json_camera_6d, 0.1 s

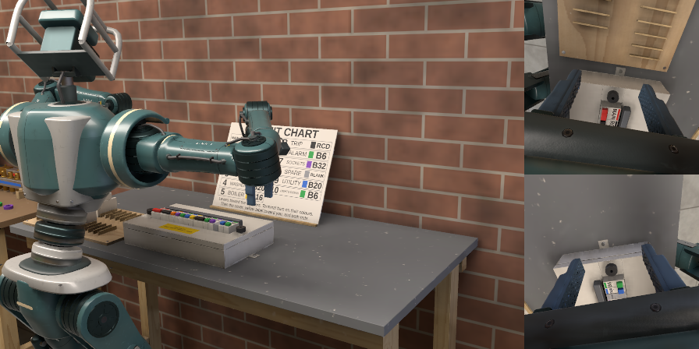R -5 55 1522, 3 97 23, -53 21 -82, 70. L -407 -1 1801, 3 97 23, 64 -20 75, 70. Base. Camera 569, -3 -97 -23
{"right": {"position": [-0.005, 0.055, 1.522], "rotation": [0.846, 0.100, -0.524, -0.533, 0.213, -0.819], "gripper": 0.070}, "left": {"position": [-0.407, -0.001, 1.801], "rotation": [-0.770, -0.119, 0.627, 0.638, -0.196, 0.745], "gripper": 0.070}, "base": [0.000, 0.000, 0.000]}

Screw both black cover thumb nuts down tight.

{"right": {"position": [-0.001, 0.052, 1.517], "rotation": [0.845, 0.097, -0.525, -0.533, 0.210, -0.820], "gripper": 0.070}, "left": {"position": [-0.407, -0.001, 1.801], "rotation": [-0.770, -0.119, 0.627, 0.638, -0.194, 0.745], "gripper": 0.070}, "base": [0.000, 0.000, 0.000]}
